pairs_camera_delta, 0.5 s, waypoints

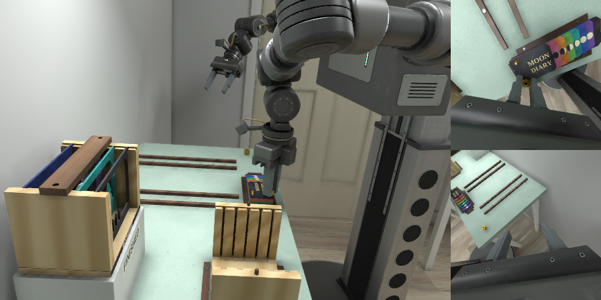R -34 -220 1276, -43 85 -30, -84 -25 48, 63. L 106 91 842, -6 93 37, 63 -26 74, 16. Camera 441, 6 -93 -37

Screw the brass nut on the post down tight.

R: position x=+0 y=+0 z=+0 | L: position x=+0 y=+0 z=+0 rotation rx=-1.1 ry=+16.2 rz=+6.5 grip=-6
